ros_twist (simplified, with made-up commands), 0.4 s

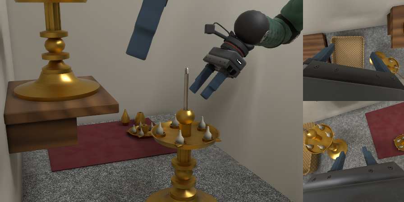R 575 -265 989, 66 9 -74, 13 -99 0, 53. L 803 141 1155, 35 5 -93, -19 -97 -13, 110. Base. Camera 876 545 1205, -20 -94 -27, -98 21 0

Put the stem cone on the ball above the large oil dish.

right_twist: {linear: {x: -0.078, y: -0.215, z: -0.049}, angular: {x: -0.01, y: 0.00, z: -0.40}}
right_gripper: {position: 0.053}
left_twist: {linear: {x: 0.000, y: 0.000, z: 0.000}, angular: {x: 0.00, y: 0.00, z: 0.00}}
left_gripper: {position: 0.110}
cmd_vel: {linear: {x: 0.000, y: 0.000}, angular: {z: 0.000}}
